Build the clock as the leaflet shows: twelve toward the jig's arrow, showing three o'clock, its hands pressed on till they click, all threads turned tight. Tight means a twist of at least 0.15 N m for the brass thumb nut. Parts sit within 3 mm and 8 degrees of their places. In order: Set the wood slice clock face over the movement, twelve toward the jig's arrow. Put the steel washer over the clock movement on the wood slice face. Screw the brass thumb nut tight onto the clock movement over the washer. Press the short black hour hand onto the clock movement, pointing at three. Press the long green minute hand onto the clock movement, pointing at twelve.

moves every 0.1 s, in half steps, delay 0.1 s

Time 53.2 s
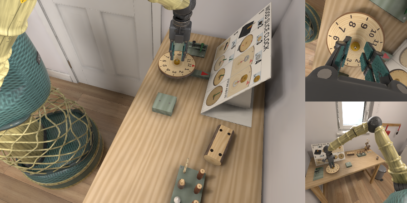C554 R520647425500600500599500485034e449525352

R548500587500510500500
R548512589500510500500
R548514592500510500500
R551514592500508497500
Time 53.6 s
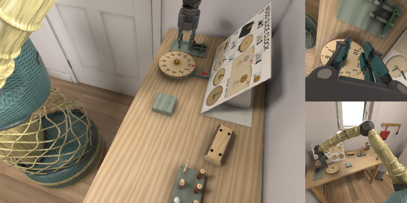C554 R531645444499600500597501477031e454531366

R551514592500508497500e534564572
R545522586501510499500e538572561
R543534578501510499500e533574559
R532542558501508499500
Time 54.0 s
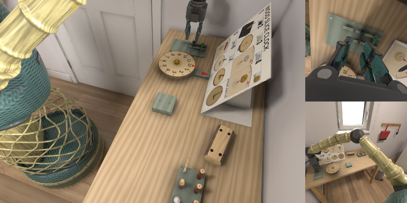C554 R541649463499600500596501471031e462545382

R517544533
R505532512500502497500
R501514501
R500502500
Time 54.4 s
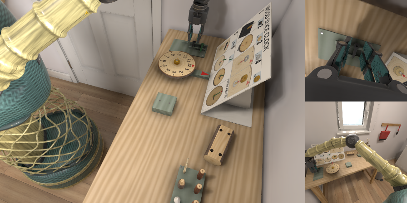C554 R544657469500600500595500468031e465555390

hold
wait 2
R500510500
R501520501500498500500
R501524501
